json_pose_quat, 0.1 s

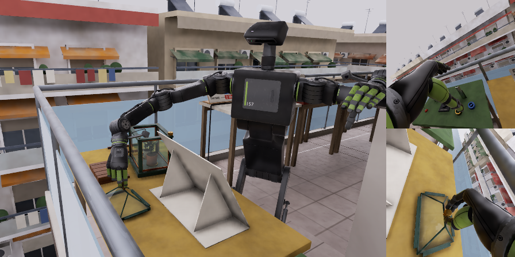R 624 -374 95, 0 0 -100, 82 57 0, 17, tips 15 29 124, 24 62 126, 6 60 125, -10 40 66, -21 40 59. L 535 331 441, 54 -31 -78, -78 16 -60, 96, tips 15 12 123, 21 -106 124, 4 -106 125, -13 -107 122, -28 -104 102. Base. Camera 1352 274 609, -86 -42 -29, -45 89 3
{"right": {"position": [0.624, -0.374, 0.095], "rotation": [0.000, 0.461, 0.887, 0.001], "gripper": 0.017, "thumb": [0.015, 0.029, 0.124], "index": [0.024, 0.062, 0.126], "middle": [0.006, 0.060, 0.125], "ring": [-0.010, 0.040, 0.066], "little": [-0.021, 0.040, 0.059]}, "left": {"position": [0.535, 0.331, 0.441], "rotation": [0.127, -0.574, 0.750, -0.302], "gripper": 0.096, "thumb": [0.015, 0.012, 0.123], "index": [0.021, -0.106, 0.124], "middle": [0.004, -0.106, 0.125], "ring": [-0.013, -0.107, 0.122], "little": [-0.028, -0.104, 0.102]}, "base": [0.000, 0.000, 0.000]}

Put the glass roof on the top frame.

{"right": {"position": [0.624, -0.375, 0.095], "gripper": 0.000, "thumb": [0.016, 0.040, 0.121], "index": [0.023, 0.054, 0.124], "middle": [0.006, 0.055, 0.123], "ring": [-0.010, 0.040, 0.064], "little": [-0.021, 0.040, 0.057]}, "left": {"position": [0.535, 0.331, 0.442]}}
